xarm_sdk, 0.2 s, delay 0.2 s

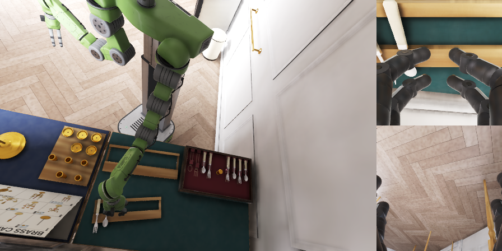R 188 -619 188, 8 -30 -95, 49 84 -23, 126, tips 18 -74 147, 18 74 147, -18 74 147, -18 -74 147. L 618 404 63, 23 22 -95, -67 74 0, 20, tips 18 18 147, 18 -18 147, -18 -17 147, -18 18 146. Base. Camera 529 501 1100, -46 -12 -88, -63 75 22
right.set_servo_cartesian([188.3, -619.1, 188.0, -166.6, 12.2, 153.0])
right.set_gripper_position(850)
right.move_thumb(18.4, -73.8, 146.7)
right.move_index(18.4, 73.7, 146.7)
right.move_middle(-18.4, 73.7, 146.7)
right.move_ring(-18.4, -73.7, 146.7)
left.set_servo_cartesian([618.4, 404.4, 62.9, 179.8, 18.6, -138.0])
left.set_gripper_position(134)
left.move_thumb(18.4, 18.0, 146.9)
left.move_index(18.4, -17.9, 146.5)
left.move_middle(-18.4, -17.3, 146.5)
left.move_ring(-18.4, 17.8, 146.2)
base.move(0.0, 0.0, 0.0)

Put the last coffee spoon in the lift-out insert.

right.set_servo_cartesian([188.1, -619.3, 187.9, -166.6, 12.2, 153.0])
left.set_servo_cartesian([662.9, 372.5, 48.3, 180.2, 19.0, -136.8])
left.set_gripper_position(135)
left.move_thumb(18.4, 17.9, 146.9)
left.move_index(18.4, -18.0, 146.5)
left.move_middle(-18.4, -16.8, 146.4)
left.move_ring(-18.4, 17.9, 146.2)
base.move(0.2, -0.2, 0.0)
